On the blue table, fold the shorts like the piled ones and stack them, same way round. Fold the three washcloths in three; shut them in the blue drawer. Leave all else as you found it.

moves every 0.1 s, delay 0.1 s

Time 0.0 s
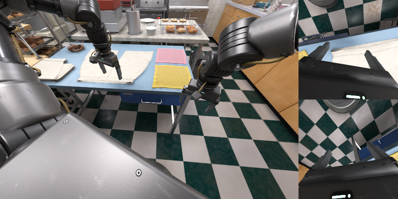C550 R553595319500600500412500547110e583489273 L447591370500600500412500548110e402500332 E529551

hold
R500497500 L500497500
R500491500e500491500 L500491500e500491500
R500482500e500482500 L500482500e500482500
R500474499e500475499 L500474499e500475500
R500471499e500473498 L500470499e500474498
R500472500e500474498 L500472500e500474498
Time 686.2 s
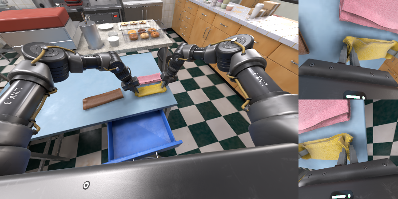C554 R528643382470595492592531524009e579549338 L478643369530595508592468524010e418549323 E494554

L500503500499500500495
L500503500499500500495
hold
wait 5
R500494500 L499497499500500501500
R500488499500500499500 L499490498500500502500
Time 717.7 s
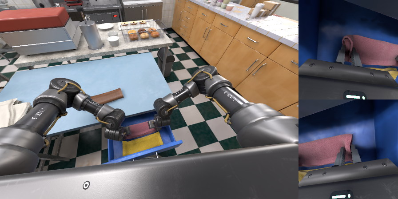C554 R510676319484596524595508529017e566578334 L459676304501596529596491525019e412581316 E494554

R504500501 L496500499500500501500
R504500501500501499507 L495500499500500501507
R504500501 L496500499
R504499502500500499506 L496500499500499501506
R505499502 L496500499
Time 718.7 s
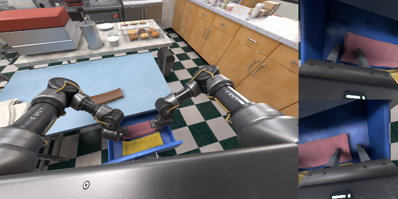C554 R514676320487596525596505529050e568577334 L455675303498596528596494526050e411580316 E494554

hold
hold
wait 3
L501500500
hold
hold
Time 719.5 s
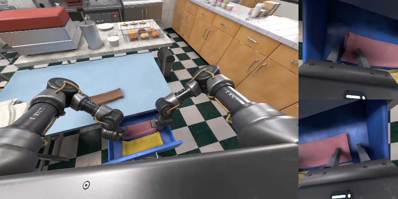C554 R514676320487596525596505529050e568577334 L455676303498596528596494526050e411580316 E494554

hold
R501487498499500499500 L501487498
R502474496499501499497 L501475496499500501497
R501464496499501499500 L502466496e521467516
R502464496498500499500 L501464497499500501500e524457517
R500460499498500500500 L500460500498501499500e514449512
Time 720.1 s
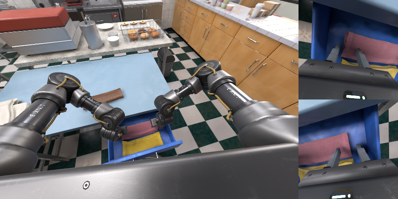C554 R515666319488596524596505528047e566568336 L456666302498596527596495526047e418569321 E494554

R500457500497500501500 L499457501497501498500e498450507
R499453502496501501500 L499454503497501497500
R498453502496501501497 L499453504497501497497
R498457502496500501500 L500457505497502497500
R498464503496500501500e511464499 L500464506498502497500
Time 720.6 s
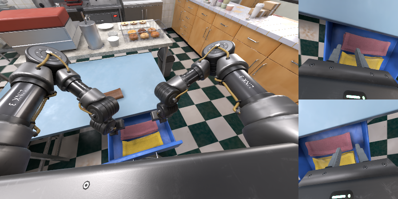C554 R514644319487597519596508527044e568549338 L456645303502597523597492524044e413545322 E494554

R498472507496501501500 L499472510498502497500
R498479510496502502500 L498479514498503497500
R496484516497503502500 L496484521497504497500
R495486521497503502500 L495487526497504497500
R494488526497503501500 L494487534498504497500e467491483
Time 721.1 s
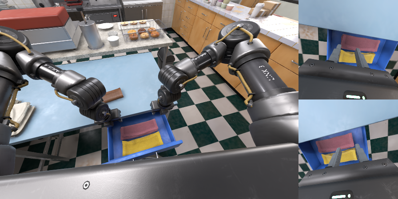C554 R513631325484598513596512523044e575539337 L454631311508598518597488519044e397536315 E494554

R494489530497503501500 L493489537498503497500
R493490533497504502500 L492490541498503497500
R493490535497504502500 L492491543498504497500
R492490536497503502500 L492490545498504497500
R492491535497503502500 L492490544498504498500
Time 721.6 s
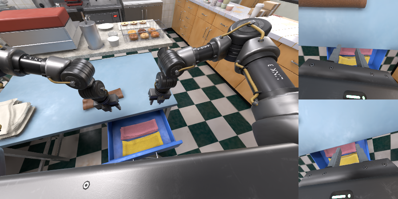C554 R510627339483598509597515518044e578537337 L451628329514598514598484514044e386534309 E494554

R493490533498503502500 L492490541498504498500
R494490530498503502500 L493490538499503498500e502494500
R496493519499502501500 L496493524499502498500
L498497510
hold
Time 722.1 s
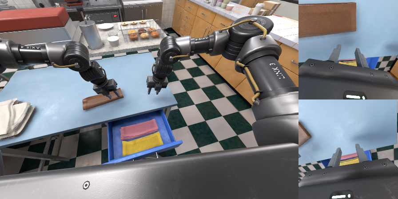C554 R507623352481598506597519513044e577536337 L448623345518598510598481510044e387533308 E494554

R500500499500500500500
hold
hold
B500500505
B500500518
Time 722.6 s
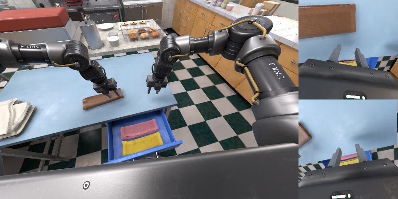C554 R507623352481598506597519513044e577536337 L447623345518598510598481510044e386533308 E494554

B500500536
R498499500 L498500499 B500500552
L496500499 B500500562
R497500500 B500500565
R499500499 B500500560
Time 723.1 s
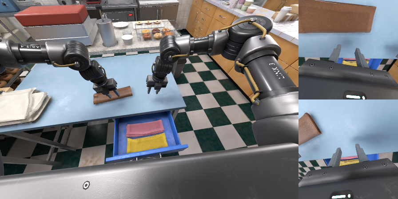C554 R507623352481598506597519513044e574536338 L447623345518598510598481510044e384533305 E494554

B500500549
B500500532
R502500500 L503499500
R503500500
L503500501
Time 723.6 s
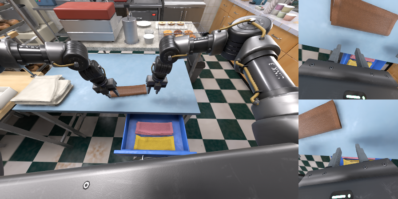C554 R507623352481598506597518513044e578536337 L448623345518598511598481510044e387533309 E494554

hold
hold
hold
R500500500
hold
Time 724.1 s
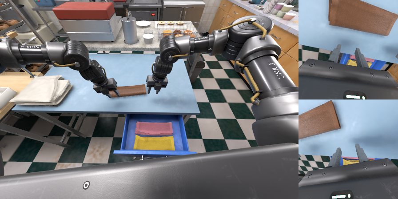C554 R507623352481598506597518513044e577536337 L448623345518598511598481510044e387533309 E494554

hold
hold
hold
R492503511 L493503510
R485505522500499500500 L486505521
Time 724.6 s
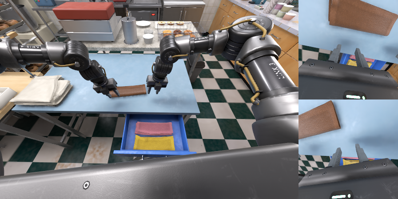C554 R507623353481598506597519513044e576537337 L447623346518598511598481510044e387533309 E494554

R479507530499499500500 L481507528499499500500
R478507532 L479508529
R479507531 L480507528
R481507528500499500500 L482507526500499500500
R484508523 L486508522
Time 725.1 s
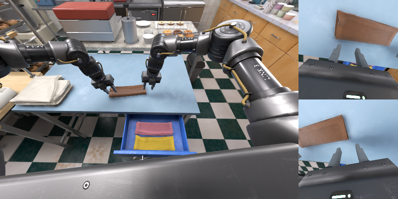C554 R497627366481598504597519514044e562540338 L439627358518598509598481511044e388536310 E494554

R486510520 L487510518500499500500
R490513516 L490513514500499500500
R492517511 L493516511
R494520508 L495520508
R495520507 L495520507
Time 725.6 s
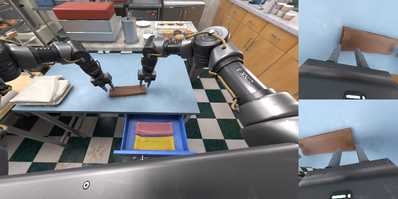C554 R491633375481598504597518514044e552546337 L433633366518598509597481512044e390541312 E494554

R498513504 L497514504
R499506502
hold
hold
R500499499
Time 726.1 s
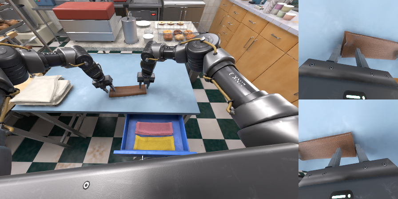C554 R490638376481598504597518515044e550549337 L432638368518598509597481512044e391544313 E494554

R500501499500499501500 L499501500
R499503499 L499503500
R500506498 L498506500
R500507498 L499506500
R500506498 L499505499
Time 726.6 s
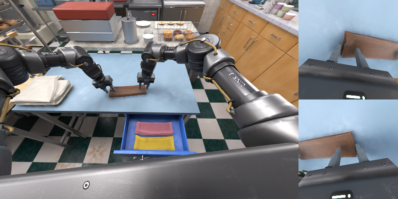C554 R490639376480598504597519515044e550550337 L432639368518598509597481512044e391545313 E494554

hold
L499501500
L500500500
L500500500
hold
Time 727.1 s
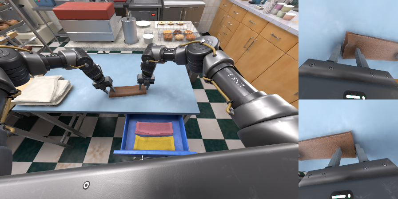C554 R490640375480598504597519515044e550550337 L431640368518598509597481512044e391545313 E494554

R500501500 L500501500
R500502500 L500502500
L500503500500500499500
R500502500 L500502500
R500503500 L500502500
R500503500 L501502500
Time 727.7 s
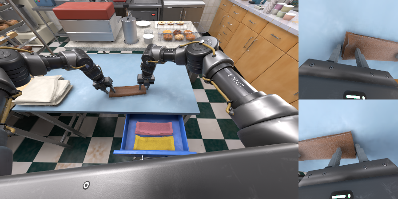C554 R490641375480598504597519515044e550551337 L431641368519598509597480512044e390546313 E494554

R501503500 L501503500
R501503500 L500503499
R500503500 L500503499
R500503500 L500503499
L500503500
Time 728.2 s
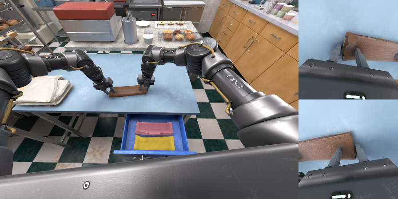C554 R490643376480598504597519515044e550552337 L432643367519598509597480512044e390547313 E494554

R500503500 L500503500
hold
L500503500
hold
R500501501 L500501501
R500501500
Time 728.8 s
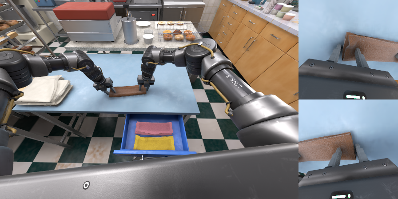C554 R490643376480598504597519515044e549552337 L431643368519598510597480512044e391548313 E494554

hold
hold
L500501500
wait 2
R500501500500501498500 L500501500500500502500
R500502500500501497496 L500502500500500503496
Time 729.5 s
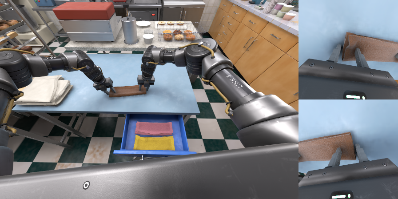C554 R490643376480598504597519515044e549552337 L431643368519598509597480512044e391547313 E494554

R499502500500500498500 L501502500500500502500
R499502500500500500492 L502502500500500499493
R498501500499500502500 L502501500500500498500
R499502500499500503495 L502502500500500498495
R498501500499500503500 L503501500500500497500
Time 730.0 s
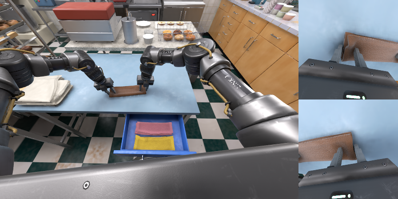C554 R489643376480598504597519515032e549553337 L432643368518598510597480512032e391548313 E494554

R499502500500500503497 L502502500500500497497
R498501500500500503500 L502501500500501496500
R498501500499500503495 L502502500500501497495
R498502500499500504500 L502501501500500496500
R499501500499499504497 L502501501501500496496
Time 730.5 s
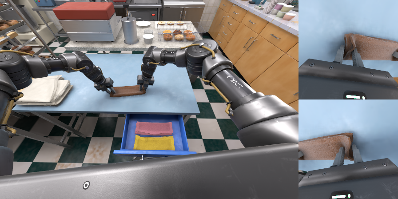C554 R488643375475597503596524515024e552554337 L433643368524597510596475512025e389549312 E494554

R498501500500499504500 L502501501501500496500
R498501500500500504495 L502502500501501496496
R498501500500500503500 L502502500
R498501500499500502495 L502501500500500498495
L503501500
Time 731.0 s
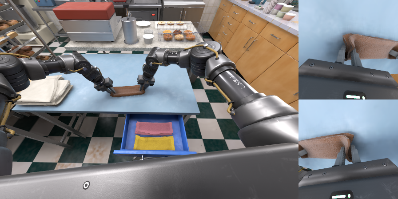C554 R487643375469595503594531515016e555555338 L435643368530595511595469511016e387550311 E494554

R498501500500500500494 L502501500499500499494
R498501499500500500500 L502501500
R498501499 L502501500500500500500
hold
R499502500
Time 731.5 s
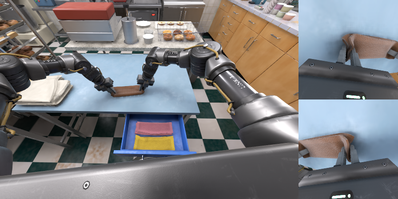C554 R486642375468595502594531515013e555555338 L436643368530595511594469511015e387550311 E494554

hold
R499502500500500500492 L500501501500500500490
hold
R500502500
R500502500500500500496 L500501500500500500494
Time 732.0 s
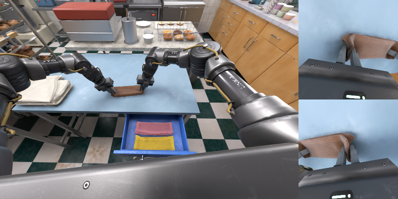C554 R486642375468595502594531515011e554555338 L436643368530595511594468511013e387550311 E494554

hold
hold
hold
R501503500500500499494
hold
hold
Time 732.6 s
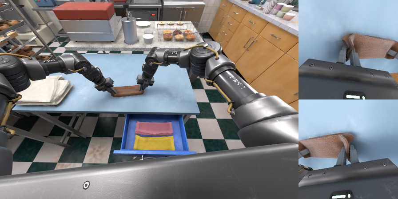C554 R486642375468595503594531515011e555555338 L436643368530595511594468511013e387550311 E494554

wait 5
R501498500 L499496500499500501500
R501494500499500499500 L499491499
R502490499 L500487499
R501489499 L501487498
R502488497 L501487497
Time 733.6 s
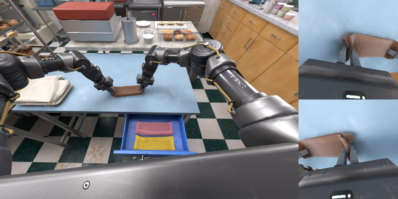C554 R486640374469595502594531515010e555552338 L436639368530595511595469511013e387548310 E494554

R503489495 L502488495
R505490492 L503490493
R507490490500501500500 L506491491499501500500
R508490488 L507491489
R509491486 L508491487
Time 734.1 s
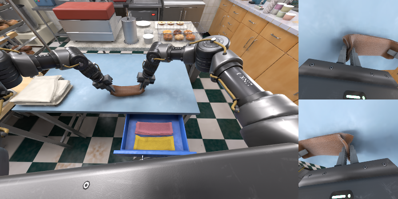C554 R488635371469595502594531514010e561549338 L438634365530595510595469510013e385544309 E494554

R509491485 L508491486
R510492485 L509491486500501500500
R509491485499501499500 L509491486
R508492487 L508492488
R505494491500501500500 L505495492
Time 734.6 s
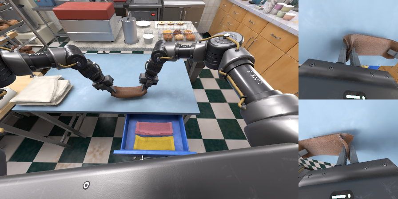C554 R493630364469595502594530513010e568546338 L442630358530595510595469510013e383542307 E494554

hold
hold
hold
hold
hold
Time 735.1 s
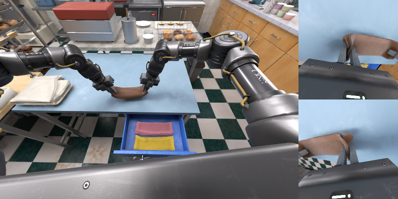C554 R494630363469595502594531513010e570546338 L442629357530595509595469510013e383542307 E494554

R506500491 L506499492500501500500
R512500483500501499500 L512499484500501501500
R516499478 L516499479500501501500
R517498478 L516499479500501501500e502496501
R516499478499501499500 L516499479
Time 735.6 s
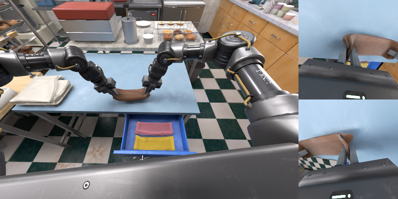C554 R499629356469595503595530512010e577546338 L448629350529595509595470508013e383541307 E494554

R516500478 L515500480500501500500
R516500478499501499500 L516500479
R516499478500501499500 L515500479499501501500
R516499477e517496497 L516499479499502501500
R516499478500502499500e515496497 L516499480
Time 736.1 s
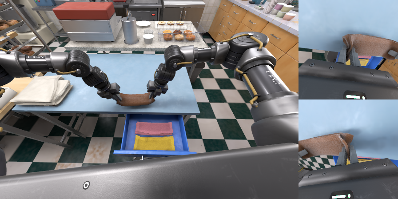C554 R506629345471596503595529511010e585546336 L455629340528596508596471507013e384541309 E494554

R516500478e515496497 L516499480
R515500478499502499500 L515500479500501501500
R515500477 L515500478
R516500477499501499500 L515500478
R516499477 L515499479500501500500
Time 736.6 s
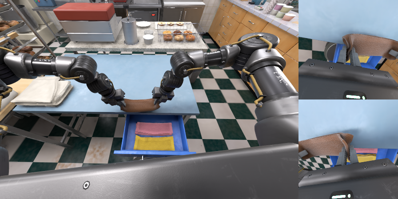C554 R514630334472596503596528509010e592546335 L463630330527596508596472505013e388542311 E494554

R515499477500501499500 L515500479
R515501476499502499500 L515501478499501501500
R515502476499502498500 L515502478498501502500
R516504475498502498500 L515503477498502502500
R516505475498501498500 L516505477498502502500e521500510
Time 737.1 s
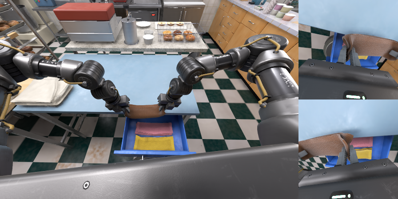C554 R522631321473596502596526506010e597547333 L471631319526597505597474503013e395542315 E494554

R516507474498501498500 L516507477e520501509
R516508474498501498500 L515508477498501501500
R515509474498502498500e503504499 L514509477498501501500
R513509475498502498500e499505501 L513509478498501502500
R512511476498502498500e497506502 L512511478498502502500
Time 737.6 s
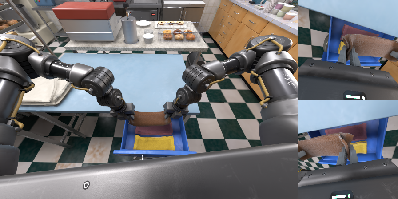C554 R529634310476597500597524503010e599548333 L477633309524597503597476503013e406543319 E494554

R511512476498501498500 L510512478
R508511480499501498500e490503503 L508511482499501501500
R503511482498500498500e482492507 L505510485499501501500
R501510483498500498500e465462509 L504510487498501502500
R504512484498501498500e444442508 L504512486
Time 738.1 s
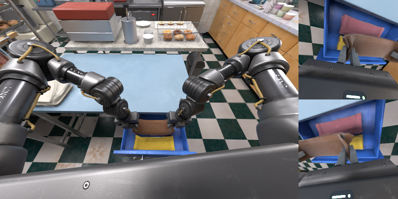C554 R532639300478598498598522502010e591545335 L481639300521598500598479501013e414548322 E494554

R507516484499502497500e431445507 L505516483499501502500
R508520483499502497500e444479505 L505521480499501502500
R507522482499502497500e470513506 L505523482498501503500
R506522484498502498500e493534505 L504523486498501503500
R504522488499501498500e500538504 L504521490
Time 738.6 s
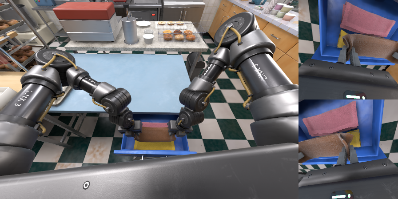C554 R535650292483598496598517498010e572539338 L484650292517598496599483500013e423557323 E494554

R503521490500501498500e504539503 L502521492500501502500
R501520492500500497500e503537500 L501520493
R501519493e505534498 L501519493500501502500
R501520494500501498500e506534498 L501520494
R502516495e505528496 L501516495500500502500
